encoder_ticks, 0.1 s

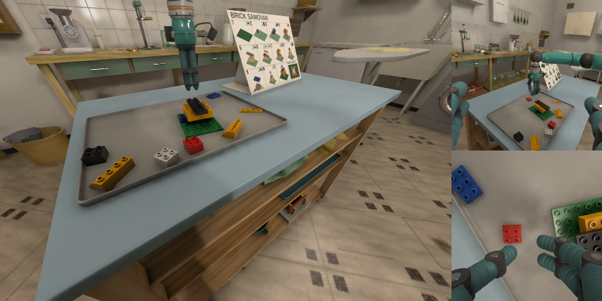R joints 83 66 -59 78 -95 89 62, 574 -337 861, 0 -1 -100, -84 54 0, 22, tips 0 -20 145, 12 19 146, -12 19 146. L joints 21 52 31 141 -72 54 -104, 377 175 1136, 46 -89 -7, -89 -46 4, 126, tips 0 75 145, 12 -74 147, -12 -74 147. Torso joints 432. Base. Head -46 38. Camera 163 -62 980, 55 -57 -61, -72 -70 0
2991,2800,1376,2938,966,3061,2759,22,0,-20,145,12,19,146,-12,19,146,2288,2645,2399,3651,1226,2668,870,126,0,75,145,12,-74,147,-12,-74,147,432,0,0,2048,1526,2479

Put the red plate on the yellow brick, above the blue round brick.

2994,2771,1369,2868,956,3049,2732,18,0,-16,144,12,16,145,-12,16,145,2288,2645,2399,3651,1226,2668,869,126,0,75,145,12,-74,147,-12,-74,147,432,0,0,2048,1526,2479
